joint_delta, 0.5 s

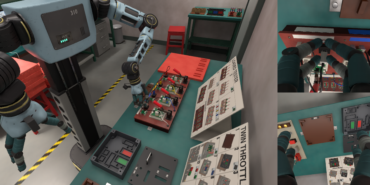R joints 79 79 -72 113 -89 97 123, 417 -360 339, 0 0 -100, 0 100 0, 112, tips 19 -66 131, 19 66 131, -19 66 131, -19 -66 131. L joints 59 45 -106 115 31 -67 10, 385 144 69, 32 1 -95, -18 98 -5, 3, tips 18 9 131, 19 -10 131, -19 -12 132, -19 12 132. Torso joints 839. Base. Camera 787 -400 707, -48 60 -64, 81 59 -5

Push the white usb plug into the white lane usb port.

R501499500499500501500500 L493494497483502512496501t500500500i500499500m500524488r500476489 B500500500
